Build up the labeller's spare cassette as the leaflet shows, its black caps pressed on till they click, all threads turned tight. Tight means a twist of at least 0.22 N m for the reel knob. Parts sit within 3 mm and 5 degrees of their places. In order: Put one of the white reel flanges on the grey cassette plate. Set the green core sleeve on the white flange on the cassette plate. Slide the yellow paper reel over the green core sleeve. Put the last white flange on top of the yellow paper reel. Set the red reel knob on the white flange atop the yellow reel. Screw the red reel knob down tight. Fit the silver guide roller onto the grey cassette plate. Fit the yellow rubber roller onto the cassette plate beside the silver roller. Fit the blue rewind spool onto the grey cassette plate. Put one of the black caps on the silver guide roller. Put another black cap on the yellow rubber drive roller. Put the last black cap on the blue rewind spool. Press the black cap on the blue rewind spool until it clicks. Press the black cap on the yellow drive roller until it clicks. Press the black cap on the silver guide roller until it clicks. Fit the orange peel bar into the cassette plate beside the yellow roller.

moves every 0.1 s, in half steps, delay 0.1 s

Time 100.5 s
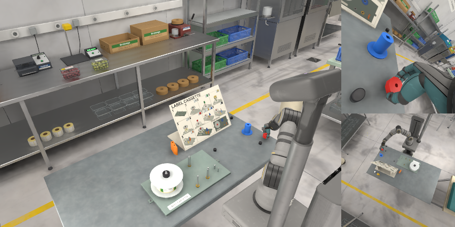C533 R642756568500600500504500600033t513515604i518561605m503561605e625664480

R500454500
R500472500
hold
hold
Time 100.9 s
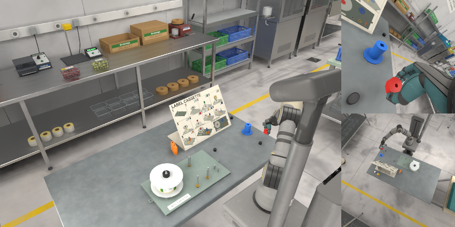C533 R642748568500600500504500600033t513515604i517561605m503561605e622660478

hold
R482496496500496500500
R462492491500490500500
R426488479500482500500
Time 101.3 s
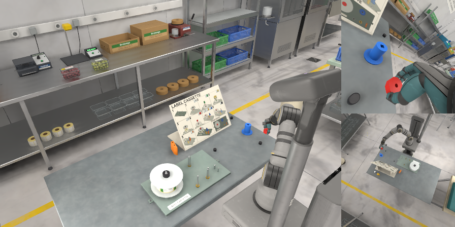C533 R640747568500600500503500600033t513515604i517561605m503561605e622660478

R397484469500476500500
R374480461500470500500
R364478457500468500500
R360478453500468500500
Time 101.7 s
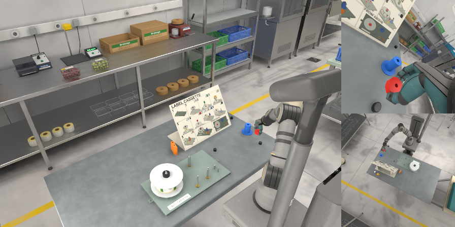C533 R623744562500600500489500599033t513515604i517561605m503561605e619654474

R361478449499468501500
R361478446499468501500
R361478443499466501500
R364478440499466501500
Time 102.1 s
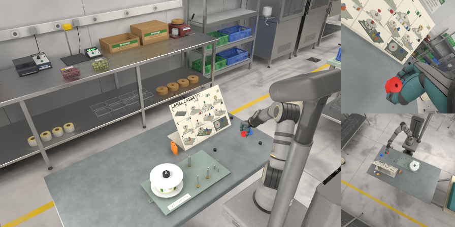C533 R599741554500600500470500595033t513515604i517561605m503561605e613647468

R365478439499468501500
R367478434499468501500
R368480433499468501500
R371480430499468501500
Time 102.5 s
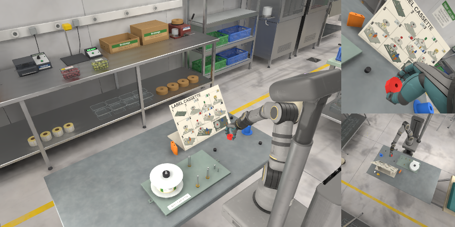C533 R575737543500600500452500588033t513515604i517561605m503561605e607643462

R372480429499468501500
R372478426499468501500
R372478423499468501500
R376478421500468500500
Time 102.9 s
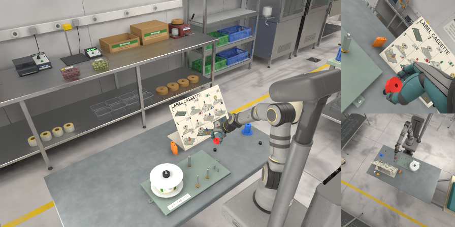C533 R553733530499600499436500577033t513515604i517561605m503561605e601640456

R376478419500466500500
R377478417499466501500
R379478416499466501500
R382478413499468501500
